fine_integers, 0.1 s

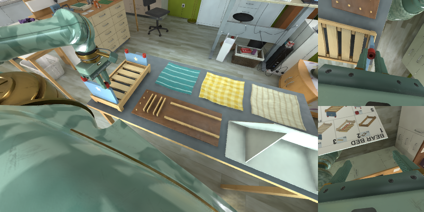R 478 -427 385, -20 -28 -94, 32 -93 20, 110. L 236 437 194, 0 -1 -100, -97 -25 0, 19. Base. Head 37 56. Camera 97 43 544, 44 34 -83, 60 -80 0
47832,-42658,38502,28405,4309,-3522,11000,23597,43711,19425,24773,-19175,101,1941,0,0,0,6494,9805

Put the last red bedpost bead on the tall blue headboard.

47810,-42676,38509,28407,4310,-3517,11000,23565,43797,19490,24778,-19185,95,0,10,14,1,6494,9805
